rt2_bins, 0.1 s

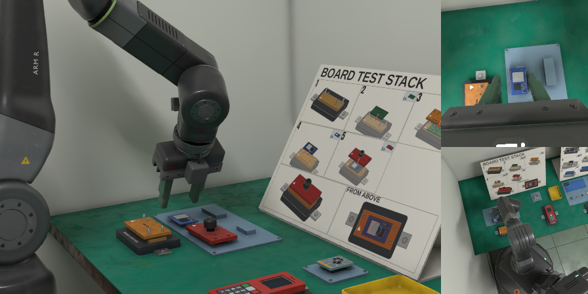R 383 -91 54, 27 45 -85, 85 -53 -1, 49. Camera -600 -779 392, 84 51 -20, 51 -86 -4

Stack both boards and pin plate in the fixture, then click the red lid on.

0 130 128 127 128 128 128 141
